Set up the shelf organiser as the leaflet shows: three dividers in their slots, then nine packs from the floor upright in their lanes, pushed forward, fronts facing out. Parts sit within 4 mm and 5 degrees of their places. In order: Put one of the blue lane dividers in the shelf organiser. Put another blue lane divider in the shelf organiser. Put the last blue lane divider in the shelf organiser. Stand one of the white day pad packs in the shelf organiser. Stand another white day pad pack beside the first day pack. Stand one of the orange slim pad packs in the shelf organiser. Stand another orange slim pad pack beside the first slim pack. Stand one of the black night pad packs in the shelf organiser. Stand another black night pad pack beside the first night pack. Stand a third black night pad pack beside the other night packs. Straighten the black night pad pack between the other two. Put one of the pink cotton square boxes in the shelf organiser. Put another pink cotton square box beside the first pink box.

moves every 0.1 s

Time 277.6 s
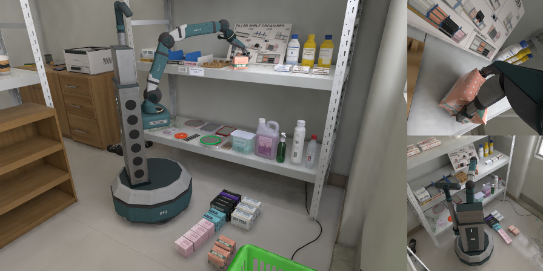C523 R559560708503600492593500536096t515490624i521605624m504604626e447527677

R500499499506509502500t500505501i500496501m500498499
R500499498512517502500t500509502i500492502m500496500
R500499497517524502500
R499499496522529501500i500494501m500496500
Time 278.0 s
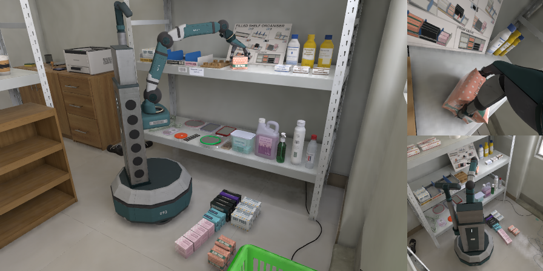C523 R559560707500599512600499508090t515495625i521600626m504600626e446526676

R499500497524531500500t500503501i500497501
R499500497526530497500t500501500
R499500496526527494500i500499500
R498501497524523492500t501501500m500499500
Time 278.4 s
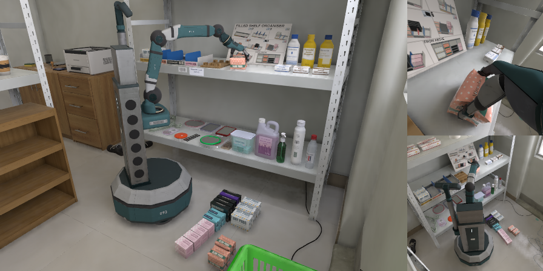C523 R559559707518588545594499465090t514494624i521599626m504599625e436524673

R497501497522519491500i500499500
R498502498517513493500
R499501499511508495500
Rt501499500i500501500m500502500
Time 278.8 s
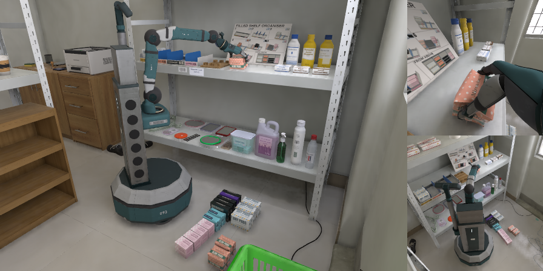C523 R559559708534574558586500450092t514493624i522601625m504599625e428523672

Rt501494498i500506498m500507499
Rt501491497i500508497m500510498
Rt501492497i499507497m500509498
Rt500494497i499505497
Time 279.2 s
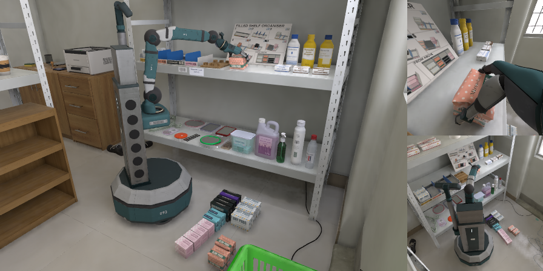C523 R559559708534574558586500450096t515484621i521609622m504609623e428523671

Rt500498499i499504498
R500496500i500502499
R500490500498499501500t502501500i500500501
R501483500494496503500t501500500i500498501
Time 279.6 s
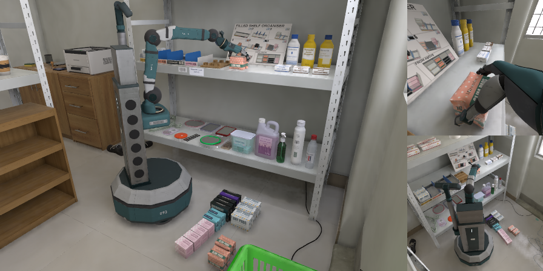C523 R559556707532576557587500451096t516484621i521612621m504611623e428523672

R501477500489492505500t499500500
R501477500484487507500
R502480501479482508500t499500500
R503486503476477507500
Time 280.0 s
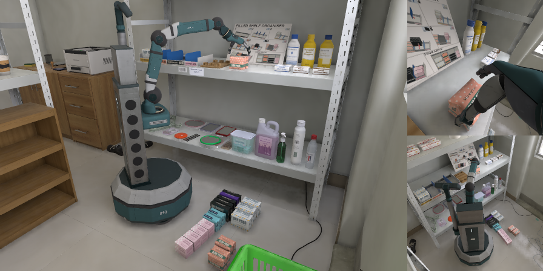C523 R559548707513591540596498471096t515483621i521610622m504611623e437524673

R502491504474472506500t500504502i500497502m500496502
R501496505474469503500t500503501i500499500m500499500
R501499505474467500500t500503502i500497502m500497502
R499500505475466497500t500502500i500497501m500499500
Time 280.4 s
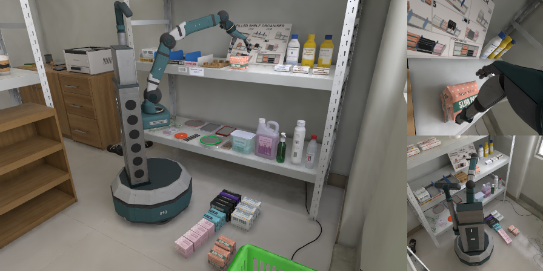C523 R559547707501600504598498518096t515486622i521608623m504608624e449528677

R498500505476466494500t500505502i500495502m500498501
R497500505477467491500t500501501i500498501m500499500
R496501504478468488500m500500501
R495502503479470485500
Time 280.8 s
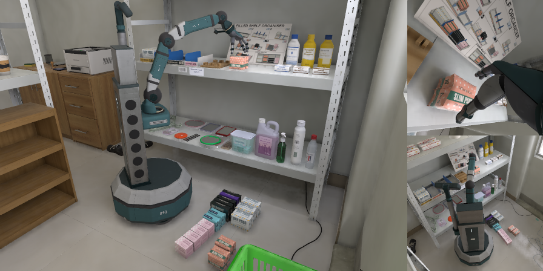C523 R558547708521595475578499562096t515488623i521604625m504607625e448527677

R495502502480473483500
R495502501482477482500
R496502501485481483500
R497502501490487487500
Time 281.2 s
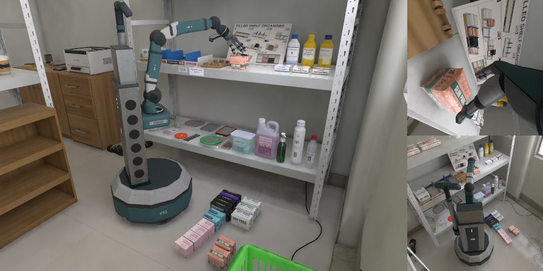C523 R558547708553578466554500584096t515488623i521605624m504607625e435524674

R498502501494493491500
R499501501497497496500
R499500500499499499500
hold
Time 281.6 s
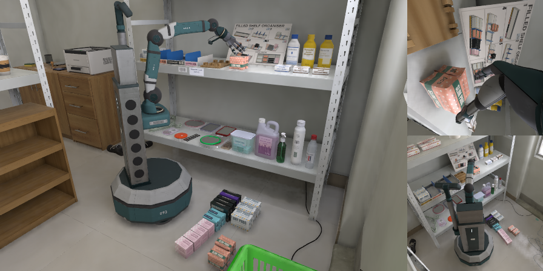C523 R557547708559573465550500586096t515488623i521605624m504607625e432523673

hold
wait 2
R501503499501501501500
R501507499502503503500
R502513498503504504500
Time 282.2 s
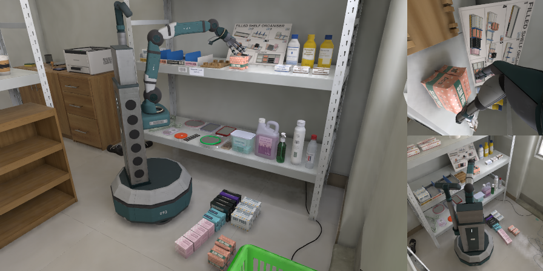C523 R558549707557575465552500585096t515488623i521605624m504607625e432523674

R502518498503504504500
R501521498502503503500
R500520499501501502500
R500515500
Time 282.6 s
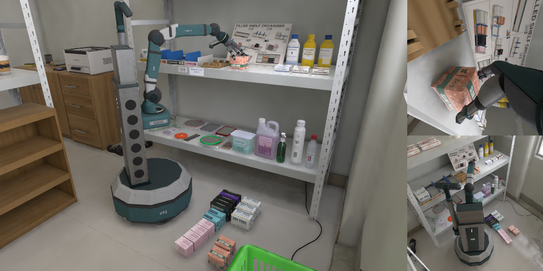C523 R558557707552578465556500583096t515488623i521605624m504607625e433523674

R500510500t500505501i500495501m500493500
Rt500511501i500488501m500487500
Ri500488501
Rt500506500m500495500
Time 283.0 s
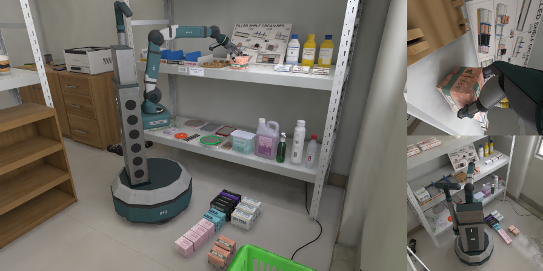C523 R558560707552578465556500583083t515497624i521594626m504597625e433523674

R500500500t500504500i500499499m500496500
Rt500504501m500498500
Rt500509501i500497500m500496500
Rt500510501i500495501m500496500
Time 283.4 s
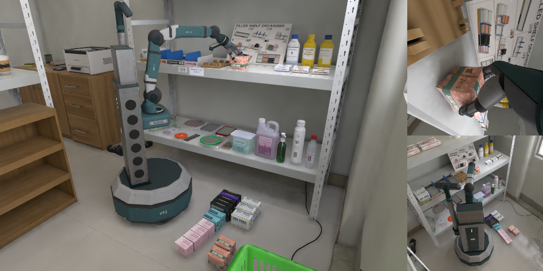C523 R558560707552578465556500583077t515501625i521593625m504593625e433523674

R500500500501501501500
R501499500502503503500
R501499500504505505500t500504500
R502499499508510509500t500502500i500499500
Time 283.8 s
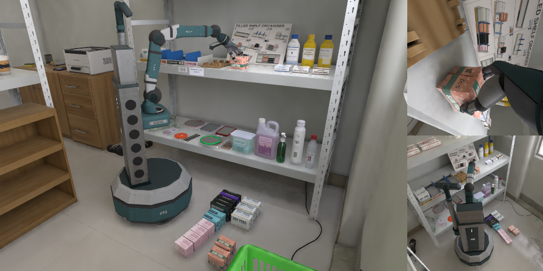C523 R558560707547582466559500581071t515505625i521591626m505591625e434524674

R503497499513516513500t500501500m500499500
R505498499517522516500t501500500
R505498498519526516500i500500499
R504498497520529514500t501500500m499500500
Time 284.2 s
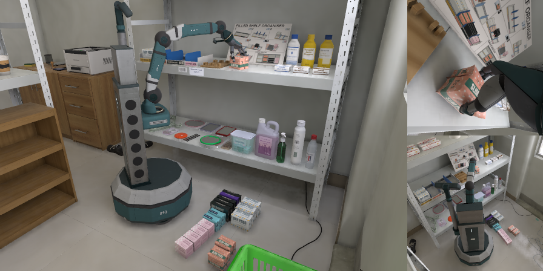C523 R558559707519595477581499559073t515503625i521591626m505591625e443526676

R503498496521531511500
R502499496522532508500
R502500495523532506500t500501500
R501500495523532503500
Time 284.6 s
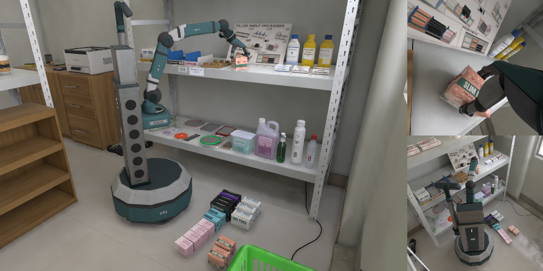C523 R559559706500600505599499516075t516502625i521592625m504592625e446526676

R500500495523530501500
R498500496521526499500t500501500
R499500496517520498500
R499500498509510498500t500499500i500501500m500501500
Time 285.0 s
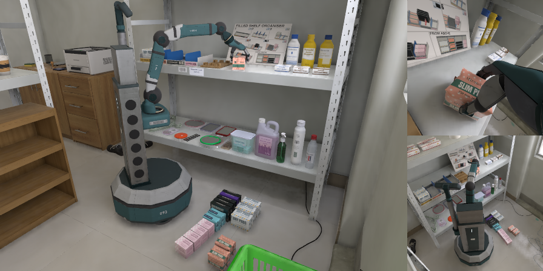C523 R559559706508594534597500477075t515502624i521592625m504592625e440525674

R500500499501501499500t500496500i500503500m500504500
R501500500496495501500t500495500i500505500m500506500
R501500501494494502500t500495500
R500500501496495502500
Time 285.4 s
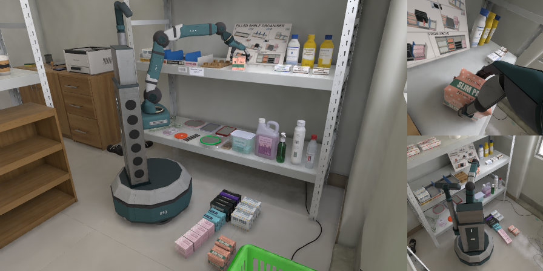C523 R559559706507595532598500480085t515497624i521597625m504597625e441525674

Rt500499500
R500500500
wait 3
Rt500512500i500487500m501488500
hold
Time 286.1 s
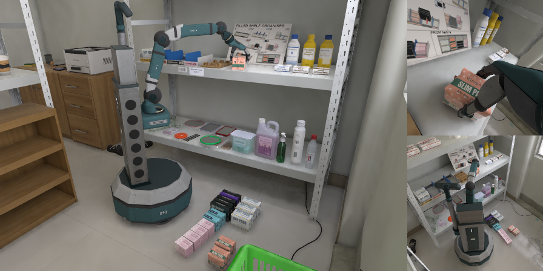C523 R559559706505595530598500482083t515498625i521595625m504596625e441525674

Rt500511500m500489500
Rt500504500
Rt500502500m500499500
Rt500507500i500494500m500498499
Rt500509500i500493500
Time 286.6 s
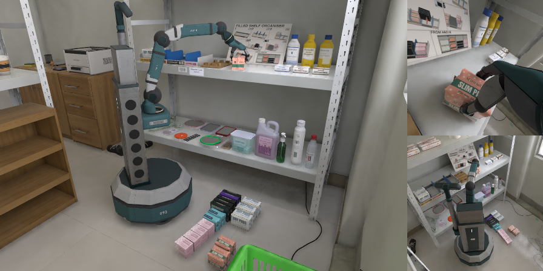C523 R559559706505595530598500482068t515504624i521587625m504586625e441525674

hold
Rt500509500i500493500m500497500
Ri500493500
Rt501509500m500497500
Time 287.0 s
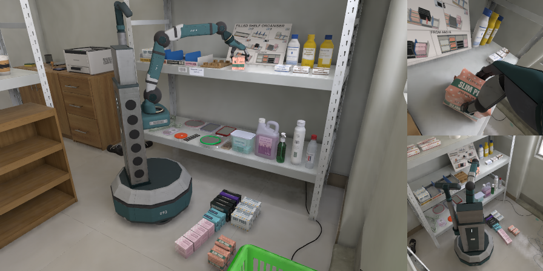C523 R559559706505595530598500482063t515507624i521585625m504585625e441525674

Ri500493500m500497500
Rm500497500
R500499500i500493500m500497500
R500493500i500494500
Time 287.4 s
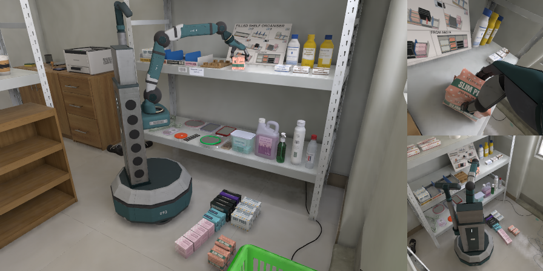C523 R559559706505595530598500482060t515508624i521583625m504583625e441525674

R499485501t500506500i500495500
R498472504500499500500t500504500i500496500m500499500
R495461508500498500500i500497500
R490458517500496500500t500503500
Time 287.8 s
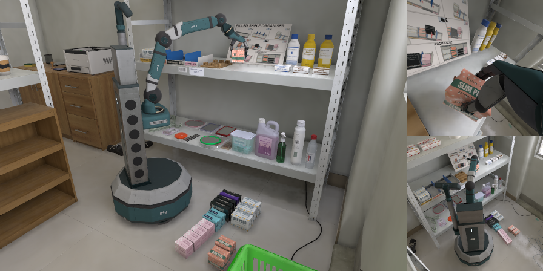C523 R557546708505595530599500484061t515507624i521584625m504583625e443526675

R483460528500493500500t500503500i500497500
R477471540500491500500t500504500
R472481548500489500500t500507500i500495500
R468491552500487500500t501509500i500494500m500498500
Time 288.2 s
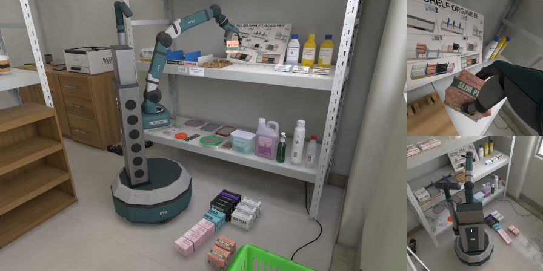C523 R547535725501595530600500498062t515506624i521584625m504583625e444526678

R465498554500486500500
R462502554500486500500t501507500
R460502553500486500500t500505500i500496500m500499500
R457501550500486500500t500504500
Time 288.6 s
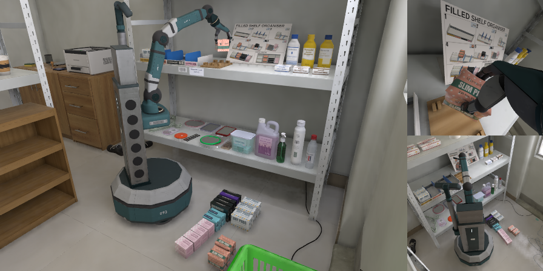C523 R531535746495596529598499518060t515508624i521583626m504582625e438525680

R455501548500486501500t500503500i500497500
R452500546500486501500
R450501544500486501500t500503500m500499500
R447500541500486500500
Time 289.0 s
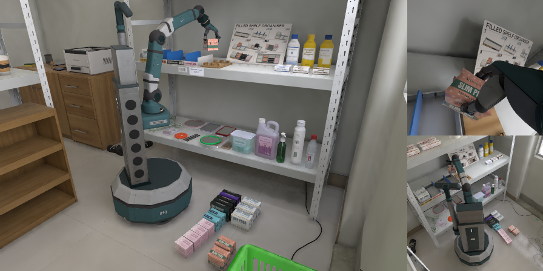C523 R511535764489596526593500538062t515506624i521584626m504582625e433524681

R445500538500486500500t500505500
R443500536500486500500t501506500i500495500
R442500533500486500500
R440500529500486500500
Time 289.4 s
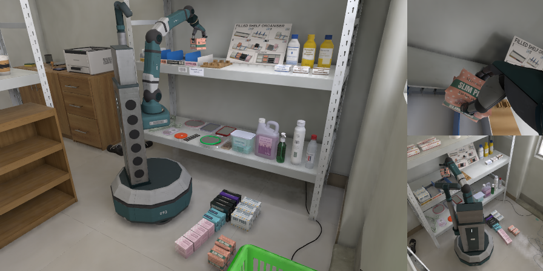C523 R488536777484596523583500556062t515506624i521583626m504582625e428523680

R439500527500485500500i500496500
R437500523500485500500
R436501520500485501500t500504501i500497500
R434500516500485501500
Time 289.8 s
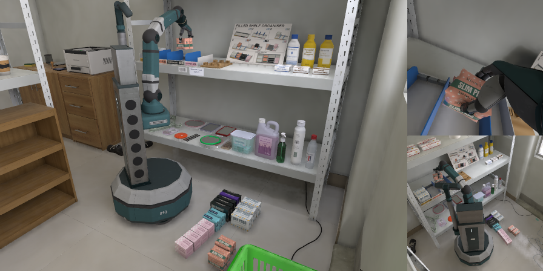C523 R463536785480596519568500573062t515506624i521584626m504582625e424523678

R434500513500485501500t500504500
R437500511500486501500t500508500i500495500
R442500509500487501500t501511499i500493499m500498499
R454500507500490501500
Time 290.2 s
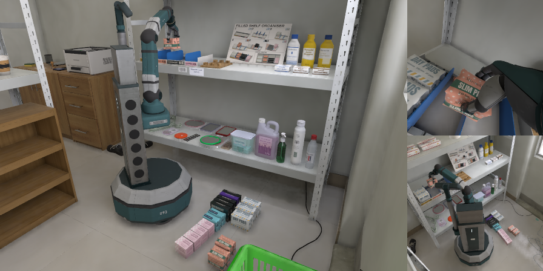C523 R439536789477596514553500585059t515508624i521582625m504582625e422523676

R468500504500493501500m500498500
R482501502t500506500
Rt500505500i500496500
R497500501501499500500t500504500
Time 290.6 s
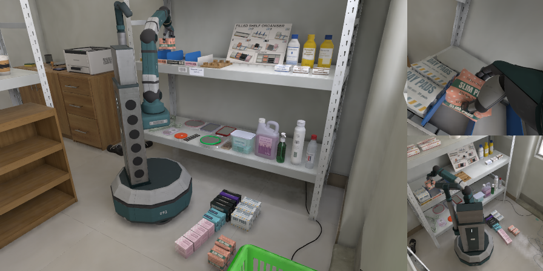C523 R433536790476596513549500587058t515509624i522582625m504582625e422523676

Rt500503500i500497500
hold
Rt500503500m500499500
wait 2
Rt500504500i500497500
hold
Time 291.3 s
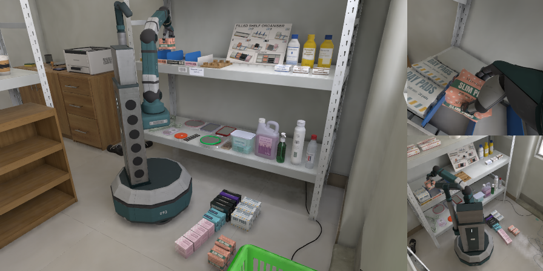C523 R432536790476596514549500587060t515507624i522582625m504582625e422523675

hold
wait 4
Rt500504500
hold
hold
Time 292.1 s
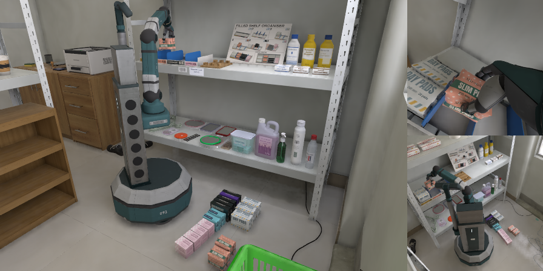C523 R433536790476596514549500587061t515506624i522583625m504582625e422523675

R499504499
R498511497500500501500
R497520495
R496527494500500501500
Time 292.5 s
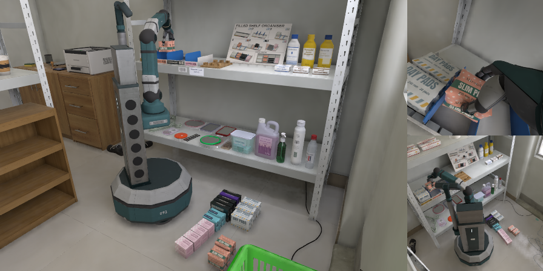C523 R432542789475596514549500587061t515506624i522583625m504582625e421522672

R496530493
R496528492
R496524491500500501500
R495519490
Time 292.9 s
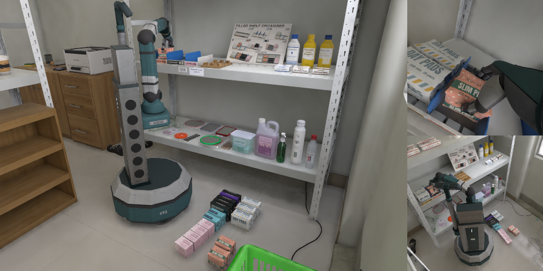C523 R430554785474596514549501587061t515506624i522583625m504582625e420522666

R495514491
R497510493500500501500
R498507495
R499505497
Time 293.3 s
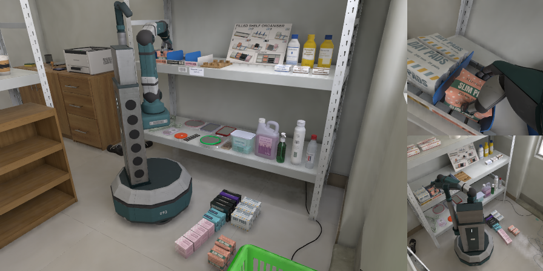C523 R428558782474595514549501587061t515506624i522583625m504582625e420523662

Rt500501501i499500500m500502500
Rt500495501i500507501m500509500
R500500500t501491500i500513500m500515500
Rt501492500i500513500m500513500
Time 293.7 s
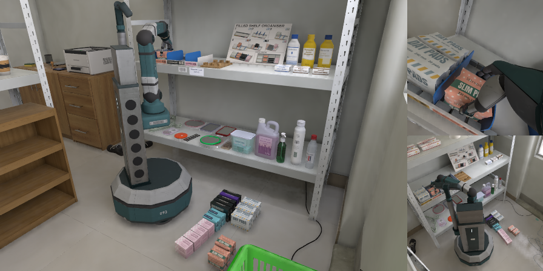C523 R428558782474595514549501587078t515500625i521592626m504592626e420523661

Rt501493500i500509499
Rt500497500i500503500
hold
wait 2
R501496500t500496500i500505500m500506500
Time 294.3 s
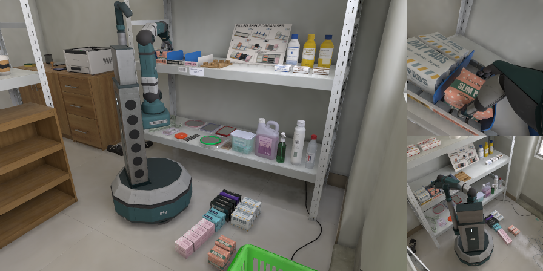C523 R428558782474595514549501587087t515495624i521598626m504597626e420523661

R501492499
R502486499501501500500
R502479499t500499500
R502473499
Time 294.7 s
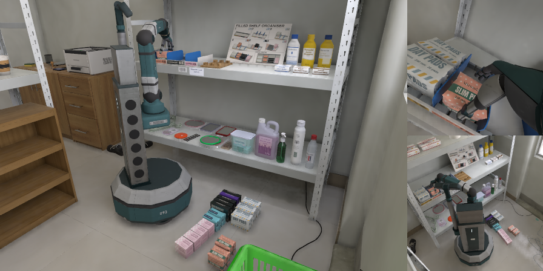C523 R429552782474595515550500587096t515491624i521603625m504603626e420523662

R502471499
R501476499
R500483499
R500491500
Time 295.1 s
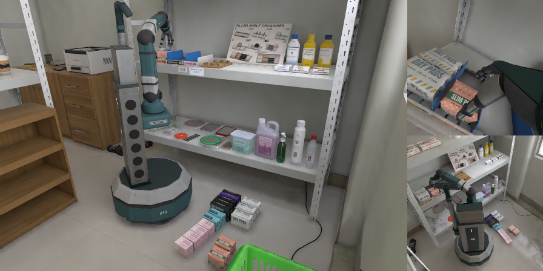C523 R429542782474595515550500587096t515491624i521603625m504603626e420523664

hold
hold
hold
hold
R513499501500503500500t500491496i500510495m500510496
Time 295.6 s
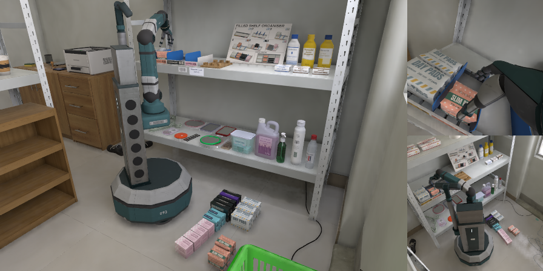C523 R430542782474595515550500586096t515491624i521603625m504603625e420523664

R531498502500508500500t500488495
R555498502500513500500
R576497500501517499500
R588497494502519498500
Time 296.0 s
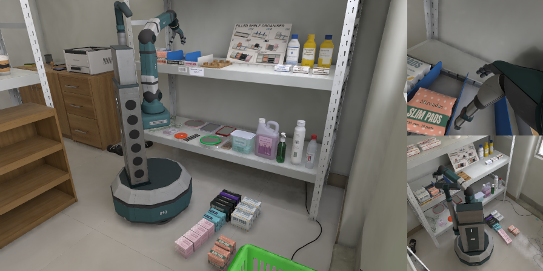C523 R455540783478595521567499574096t515480619i522613620m504613622e420522669

R592497485503520497500
R590498472503519496500
R587499460503519494500t500501500
R582499448503519493500
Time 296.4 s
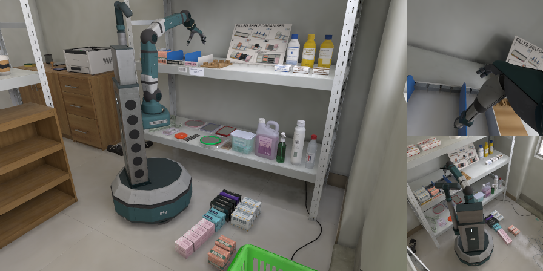C523 R491540772490595530585493553096t515480619i522613620m504613622e422522672

R576500439503519492500
R570500432502519492500
R565499427502519491500
R559500421501519491500
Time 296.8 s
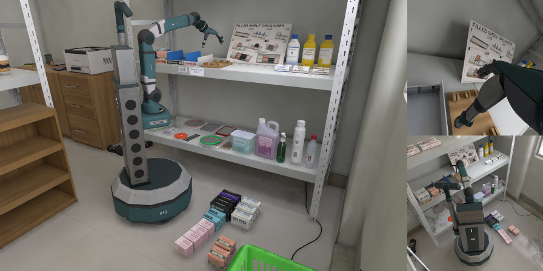C523 R519540745509594534594481528096t515481619i522613620m504613622e419522669

R552500417499518491500
R546500414497518492500
R540499410496518494500
R532499407495518496500
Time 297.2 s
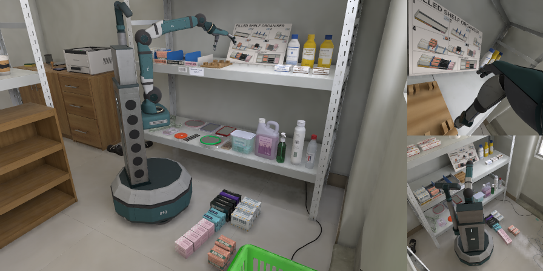C523 R537539711525593526596473503096t515481619i521613620m504613622e415523668

R525500406494518497500
R516501404494518498500
R508504403494518499500
R500513407493517500500
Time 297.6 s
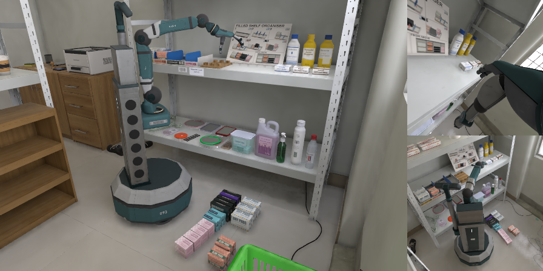C523 R544541673531594512594471481096t515481619i521613620m504613622e414523670

R493525412493516500500
R486542421493514500500
R481557430493512501500
R479568438493510502500
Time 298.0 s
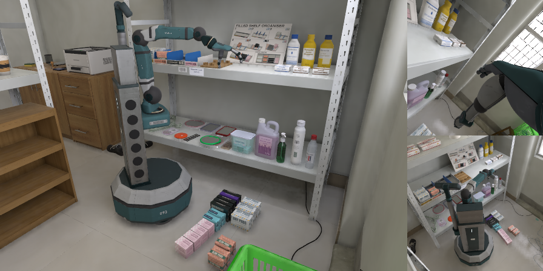C523 R538561642532595498589470466096t515481619i521613620m504613622e410523673

R478575444494509502500
R478578449494508502500
R477579452494508502500
R477581455494507503500
